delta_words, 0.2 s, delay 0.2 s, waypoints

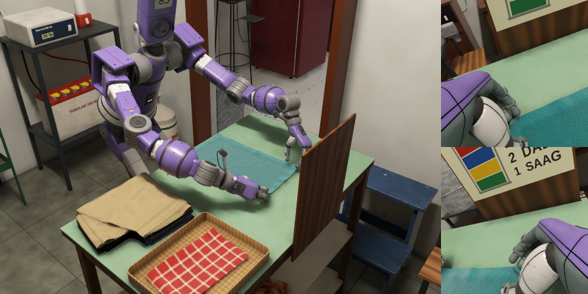R 120 925 1177, 49 57 66, 75 11 -65, 31, tips 15 24 125, 21 70 125, 4 70 125, -12 69 122. L 261 930 1340, -28 94 -16, -75 -11 65, 32, tips 15 -23 124, 21 -70 126, 4 -70 125, -12 -69 122. Base. Camera 1766, -1 54 84, 100 2 0

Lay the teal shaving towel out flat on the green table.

R left 6 down 1 near 6 tipnear 1 open 1t500500500i500501500m501501500r500500500 L right 6 away 6 tipaway 0 close 1t500500500i500500500m500500500r500500500 B500500500
